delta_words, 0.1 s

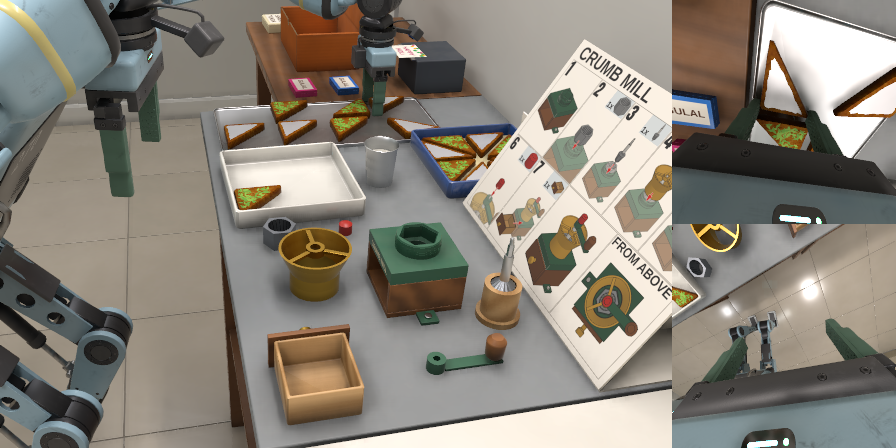R -192 346 655, 0 100 0, -1 0 -100, 110. L 95 560 1323, 0 100 0, 23 0 -97, 65. Base. Camera 580, 2 54 84, 100 -4 0

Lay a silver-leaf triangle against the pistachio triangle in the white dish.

R right 0 L up 8 tipaway 0 close 5
